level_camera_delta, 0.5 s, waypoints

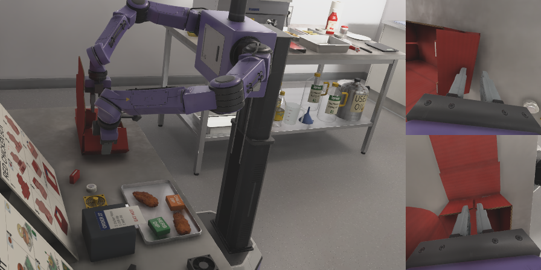R -323 687 1519, -1 100 -1, 94 2 34, 17. L -231 688 1233, -14 90 41, 28 43 -86, 32. Base. Camera 1603, 6 44 90, 99 -13 0

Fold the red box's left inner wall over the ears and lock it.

R498513503502500497504 L478490558487500496532 B500500500
